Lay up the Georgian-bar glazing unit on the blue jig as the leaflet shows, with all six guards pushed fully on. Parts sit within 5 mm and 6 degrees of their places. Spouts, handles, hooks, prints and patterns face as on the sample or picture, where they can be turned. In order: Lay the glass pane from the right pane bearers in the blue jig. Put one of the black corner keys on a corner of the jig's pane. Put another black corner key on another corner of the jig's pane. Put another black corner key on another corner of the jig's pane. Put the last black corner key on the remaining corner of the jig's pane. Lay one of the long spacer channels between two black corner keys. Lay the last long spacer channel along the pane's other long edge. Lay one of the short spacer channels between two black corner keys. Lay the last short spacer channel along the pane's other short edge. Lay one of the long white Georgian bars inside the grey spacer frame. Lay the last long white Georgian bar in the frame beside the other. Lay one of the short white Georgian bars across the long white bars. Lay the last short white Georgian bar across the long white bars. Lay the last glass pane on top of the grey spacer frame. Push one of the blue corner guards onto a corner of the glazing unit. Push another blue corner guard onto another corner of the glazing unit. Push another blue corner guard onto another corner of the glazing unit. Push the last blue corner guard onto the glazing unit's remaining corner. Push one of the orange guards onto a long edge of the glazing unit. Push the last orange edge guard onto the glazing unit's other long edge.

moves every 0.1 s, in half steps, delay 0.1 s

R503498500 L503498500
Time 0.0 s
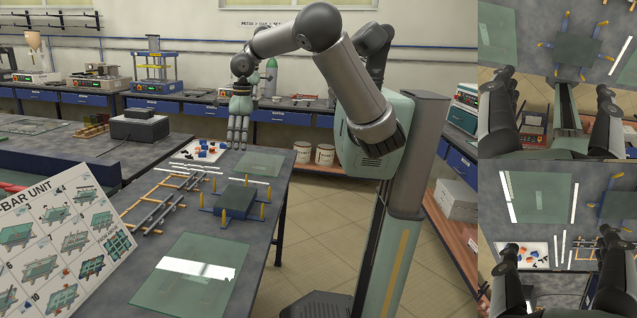C520 R515559587499600500484499401126t500425645i523574647m500574647r477574647e587487610 L504571487500600501516500599126t500576645i523426647m500426647r477426647e543488423

R503494500 L503494500
R501482498e495484497 L503482500e498486503
R502466497e494468498 L502468497e496468502
R504454498e497458498 L502456497e499458502
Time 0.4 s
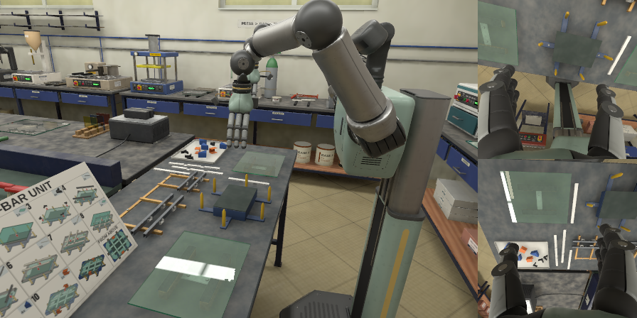C520 R515555587499600499484499401126t500425645i523574647m500574647r477574647e587483610 L504567487500600500516500599126t500576645i523426647m500426647r477426647e543485423

R504446498e497454493 L504446498e502456504
R503452500e495456494 L503450500e499458504
R503456500e495458497 L503456500e498458503
R501458498e494458498 L501458498e498460503
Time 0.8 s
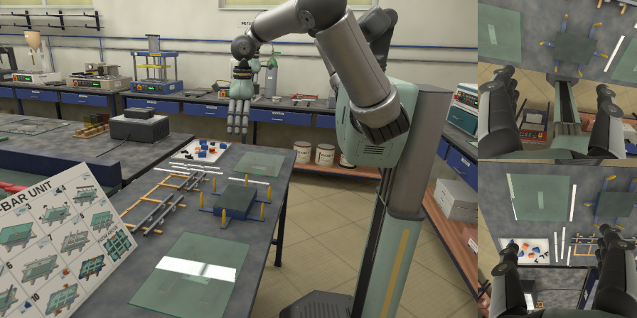C520 R516545587499600500484499401126t500425645i523574647m500574647r477574647e588474609 L504556487500600501516500599126t500576645i523426647m500426647r477426647e544475423

R501458498e494460498 L501458498e498460503
R504462498e496462499 L501462498e496462502
R504460498e496460499 L503460500e498462503
R503464500e494462501 L503464500e496462502
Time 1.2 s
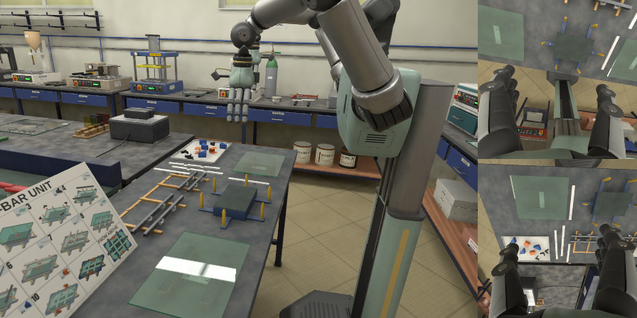C520 R515536587499600500484499401126t500425645i523574647m500574647r477574647e588465609 L504547487500600501516500599126t500576645i523426647m500426647r477426647e544466423

R501474498e492470504 L503476500e492470501
hold
hold
hold
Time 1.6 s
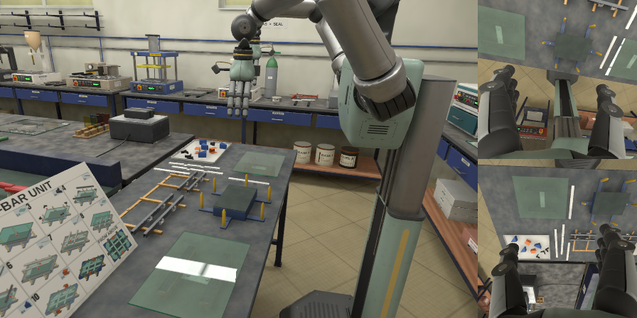C520 R515533587499600499484499401126t500425645i523574647m500574647r477574647e587461610 L504545488500600501516500599126t500576645i523426647m500426647r477426647e543462423

hold
L504496498
B500497498
B499487488
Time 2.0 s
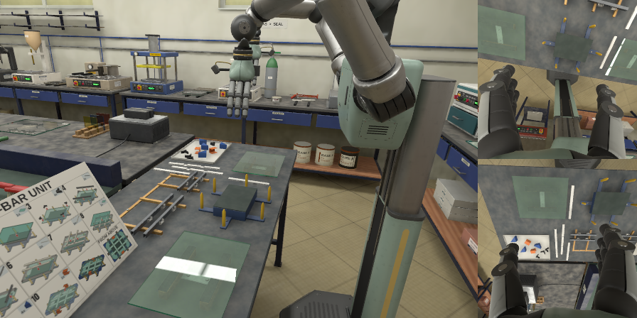C520 R516533587499600500483500401126t500425645i523574647m500574647r477574647e588461611 L504545488500600501516499599126t500576645i523426647m500426647r477426647e543462424

B498472474
B497460463
B497456460
B497460463
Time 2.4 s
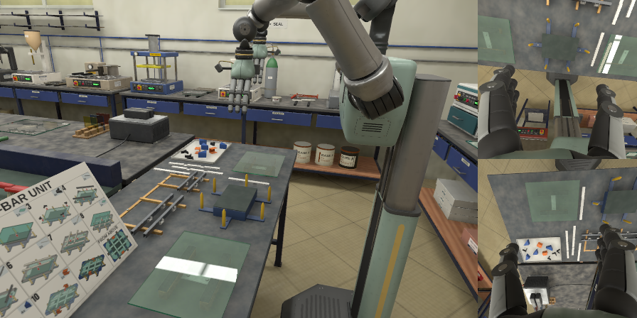C520 R528533613500600500474500403126t500425645i523574647m500574647r477574647e603461629 L507545515500600501526500597126t500576645i523426647m500426647r477426647e540462448

B498471473
B499487488
hold
hold
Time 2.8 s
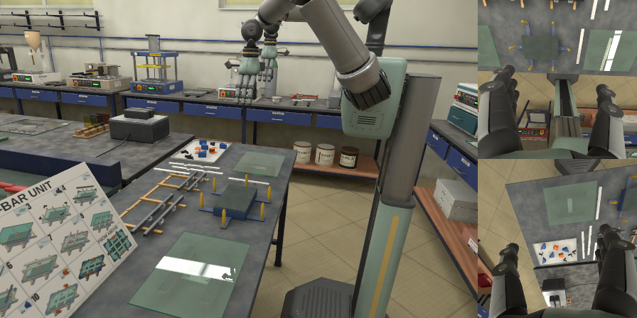C520 R537533626499600499469499405126t500425645i523574647m500574647r477574647e610461636 L511544529500600500531500595126t500576645i523426647m500426647r477426647e539462458

R497498490
hold
hold
hold
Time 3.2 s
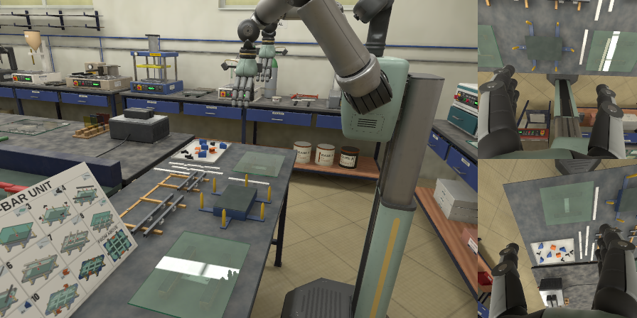C520 R535533624499600500469500405126t500425645i523574647m500574647r477574647e610461636 L509545527500600501530499595126t500576645i523426647m500426647r477426647e539462458

hold
hold
hold
hold
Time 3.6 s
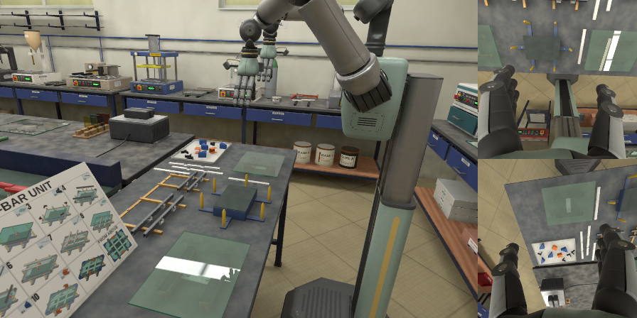C520 R536533624499600500469499405126t500425645i523574647m500574647r477574647e610461637 L510544527500600501530500595126t500576645i523426647m500426647r477426647e539462458

R503498502
R507496507499498502500
R509492509500496503500 L505498503
R509490509499494504500
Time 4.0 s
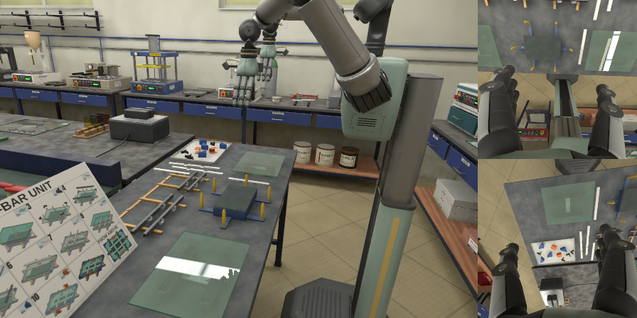C520 R536532625498600500471499404126t500425645i523574647m500574647r477574647e612461637 L510544528500600500530500595126t500576645i523426647m500426647r477426647e539462458

R509486509499494504500
R510482510500492507500
R511478512500490507500e527492500
R513476516499486509500e530492499
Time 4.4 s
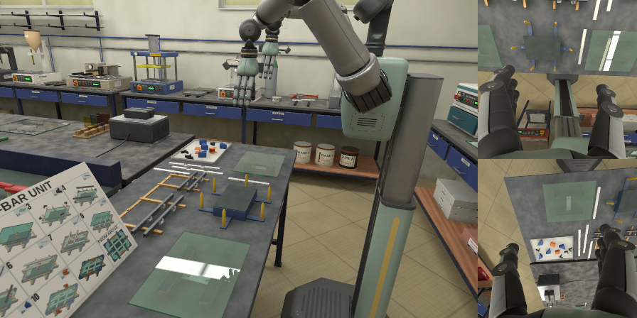C520 R538529628494600499477497403126t500425645i523574647m500574647r477574647e617460638 L510545528500600501530500595126t500576645i523426647m500426647r477426647e539462458

R516474519500484510500e535496503
R519472521502482511500e540500506
R521470519501482513500e544500507
R522470521500480514500e547502509
